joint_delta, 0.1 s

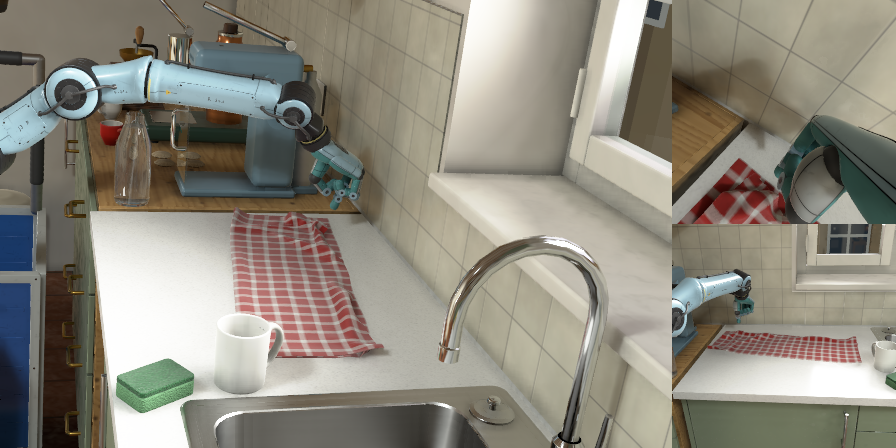R joints -73 40 1 52 21 54 -23, 421 884 65, -13 0 -99, -3 100 0, 0, tips 25 52 96, 20 57 148, 7 52 88, -12 48 79, -26 46 71. Camera 2248 284 711, -89 30 -34, 28 95 11

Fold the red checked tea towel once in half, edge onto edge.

R500500500500501499500500t499501500i500501501m500500500r500500500l500500500
